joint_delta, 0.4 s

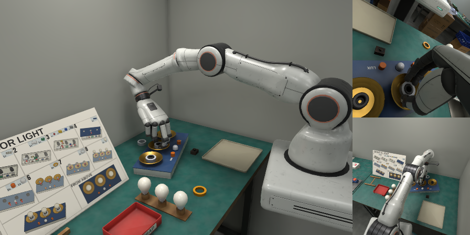R joints 14 70 43 -38 129 148, 651 -132 63, -1 -1 -100, -88 48 0, 33, tips 21 37 176, 33 91 178, 9 92 178, -14 61 79, -31 59 72. Torso joints 576. Base. Camera 151 775 594, 39 -84 -37, -91 -41 -1

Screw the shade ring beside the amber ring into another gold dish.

R544460576683381724499t500500500i500501500m500501500r500500500l501500500 B500500500
